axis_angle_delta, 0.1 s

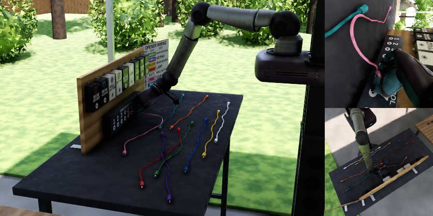R 697 -40 44, 76 3 -65, -4 100 0, 12, tips 18 26 107, 18 64 108, 6 44 68, -10 41 58, -22 40 53. Base. Camera 82 1642 645, 26 -92 -31, -96 -27 0

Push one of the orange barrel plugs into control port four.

position: -1.4 0.0 1.9; rotation: -0.01 0.04 1.00 1.3; gripper: 0.8; thumb: -0.1 0.4 -0.1; index: 0.0 0.1 0.0; middle: 0.0 0.0 0.5; ring: 0.0 0.0 0.4; little: 0.0 -0.1 0.4
base: 0.0 0.0 0.0
